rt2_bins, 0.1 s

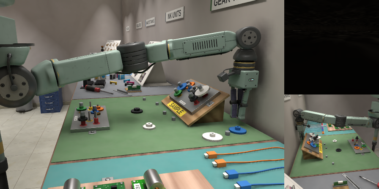R 911 -22 860, 0 -1 -100, 0 -100 1, 13. Base. Camera 437 -672 1102, 21 95 -23, 98 -21 0

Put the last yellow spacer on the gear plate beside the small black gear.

0 128 118 129 128 128 128 255 128 128 128
